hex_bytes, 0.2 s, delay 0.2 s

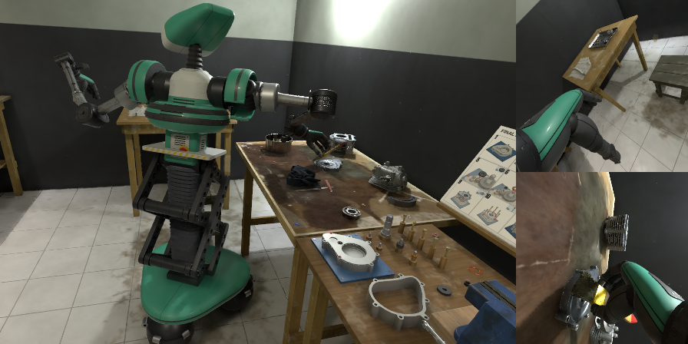R 351 518 1491, 60 67 -43, 59 -1 81, 37, tips 15 20 124, 22 71 125, 4 72 125, -13 65 121, -28 67 109. L -847 354 1666, 0 100 0, -27 0 -96, 96, tips 15 12 123, 21 -106 124, 4 -106 125, -13 -107 122, -28 -104 102. Base. Camera 581, 2 39 92, 100 -6 0

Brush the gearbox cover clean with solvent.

6E17F794A800800800C4E800800800800800800800800800800800800800800800800800800800800800000800800800800800800800800800800800800800800800800800800
